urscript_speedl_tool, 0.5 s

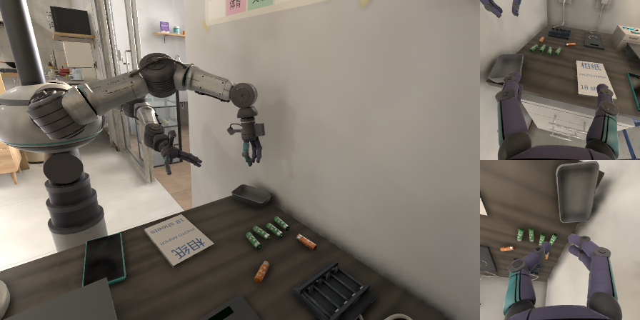R 43 235 597, 17 98 -11, 51 0 86, 19, tips 0 -16 96, 8 15 97, -8 15 97. L -148 271 621, 68 33 -65, -69 0 -72, 83, tips 0 50 96, 8 -49 97, -8 -49 97. Camera 381, 1 37 93, 100 -4 0

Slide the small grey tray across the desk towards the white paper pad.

speedl(in_tool([0.017, 0.000, 0.076, 0.00, 0.00, 0.00]), a=5) # right
rq_move(195) # right
set_thumb([0.000, 0.000, 0.000]) # right
set_index([0.000, 0.000, 0.000]) # right
set_middle([0.000, 0.000, 0.000]) # right
speedl(in_tool([-0.073, 0.001, 0.025, 0.00, 0.00, 0.00]), a=5) # left
rq_move(0) # left
set_thumb([0.000, 0.000, 0.000]) # left
set_index([0.000, 0.000, 0.000]) # left
set_middle([0.000, 0.000, 0.000]) # left
